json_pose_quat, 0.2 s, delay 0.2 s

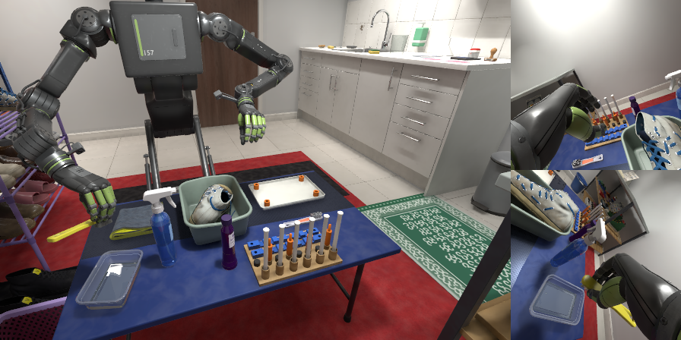R 557 -218 219, 27 2 -96, 38 92 13, 16, tips 16 32 124, 18 64 125, 3 62 124, -12 59 122, -28 60 110. L 406 215 314, 52 -24 -82, -86 -11 -50, 33, tips 15 -23 124, 21 -70 126, 4 -71 125, -12 -72 121, -28 -73 109. Base. Camera 1190 -15 631, -84 28 -47, 32 95 0
{"right": {"position": [0.557, -0.218, 0.219], "rotation": [0.132, 0.201, 0.970, 0.038], "gripper": 0.016, "thumb": [0.016, 0.032, 0.124], "index": [0.018, 0.064, 0.125], "middle": [0.003, 0.062, 0.124], "ring": [-0.012, 0.059, 0.122], "little": [-0.028, 0.060, 0.110]}, "left": {"position": [0.406, 0.215, 0.314], "rotation": [0.097, -0.691, 0.659, -0.282], "gripper": 0.033, "thumb": [0.015, -0.023, 0.124], "index": [0.021, -0.070, 0.126], "middle": [0.004, -0.071, 0.125], "ring": [-0.012, -0.072, 0.121], "little": [-0.028, -0.073, 0.109]}, "base": [0.000, 0.000, 0.000]}

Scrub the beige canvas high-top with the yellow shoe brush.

{"right": {"gripper": 0.001, "thumb": [0.017, 0.073, 0.102], "index": [0.020, 0.037, 0.113], "middle": [0.004, 0.051, 0.120], "ring": [-0.012, 0.054, 0.120]}, "left": {"rotation": [0.096, -0.692, 0.658, -0.281], "thumb": [0.015, -0.022, 0.125]}}
